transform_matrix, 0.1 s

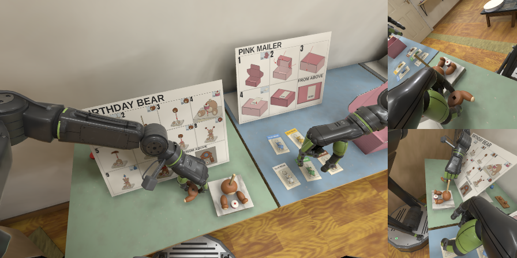R 320 -325 164, -41 11 -91, 26 97 0, 28, tips 15 17 125, 15 77 125, 7 43 74, -10 41 66, -21 39 59. L 291 1 53, -12 3 -99, 18 98 1, 15, tips 15 -26 124, 15 -68 125, 6 -44 64, -10 -42 57, -21 -40 52. Base. Head 0 53. Camera 97 -2 628, 60 0 -80, 0 -100 0
right matrix: -0.875 0.257 -0.410 0.320 0.234 0.966 0.106 -0.325 0.423 -0.003 -0.906 0.164; gripper: 0.028; thumb: 0.015 0.017 0.125; index: 0.015 0.077 0.125; middle: 0.007 0.043 0.074; ring: -0.010 0.041 0.066; little: -0.021 0.039 0.059
left matrix: -0.976 0.181 -0.124 0.291 0.178 0.984 0.030 0.001 0.127 0.007 -0.992 0.053; gripper: 0.015; thumb: 0.015 -0.026 0.124; index: 0.015 -0.068 0.125; middle: 0.006 -0.044 0.064; ring: -0.010 -0.042 0.057; little: -0.021 -0.040 0.052
base: 0.000 0.000 0.000
head: 0.000 0.929

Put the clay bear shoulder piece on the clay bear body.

right matrix: -0.875 0.257 -0.410 0.320 0.234 0.966 0.106 -0.325 0.423 -0.004 -0.906 0.164
left matrix: -0.976 0.182 -0.122 0.292 0.179 0.983 0.031 -0.002 0.126 0.008 -0.992 0.100; gripper: 0.001; thumb: 0.016 -0.041 0.120; index: 0.017 -0.055 0.121; middle: 0.006 -0.045 0.062; ring: -0.011 -0.043 0.056; little: -0.021 -0.041 0.051
